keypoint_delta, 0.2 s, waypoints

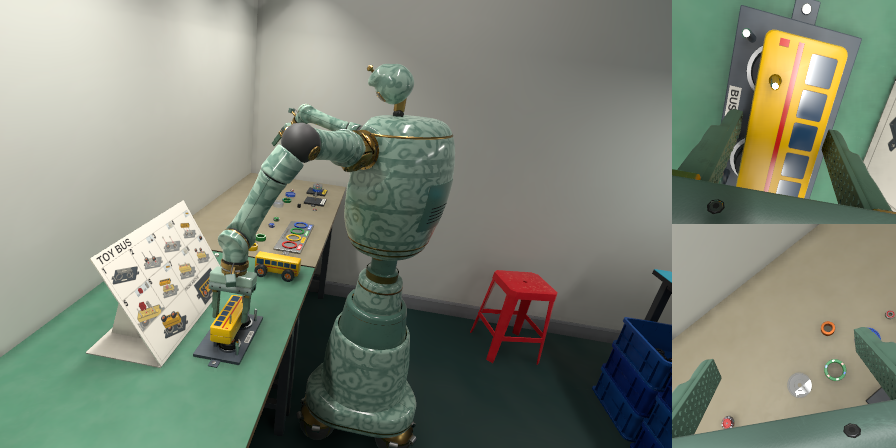R -214 393 1981, -52 77 38, 59 0 81, 110. L -203 645 895, -3 99 -14, -99 -1 11, 66. Base. Camera 720, 4 37 93, 99 -12 0

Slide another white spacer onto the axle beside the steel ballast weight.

R501500501 L500499501501500499501500499 B500500500
